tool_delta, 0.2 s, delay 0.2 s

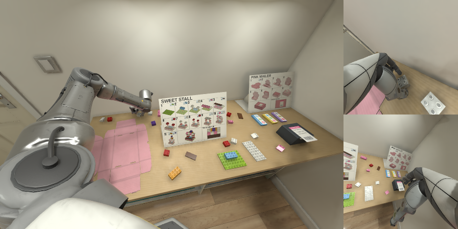R 535 203 240, 0 100 0, 48 0 88, 104, tips 9 -10 133, 25 112 135, 7 113 135, -11 113 131. L -263 614 709, 3 100 9, 95 0 -31, 30, tips 13 -19 134, 16 -83 136, 7 -47 80, -11 -43 71. Base. Head 29 41. Camera 639, 0 66 75, 100 0 0

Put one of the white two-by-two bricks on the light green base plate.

R500500500500500500500 L500500502500500500499t500499500i500503500m500500499r500500500 B500500500 E500500
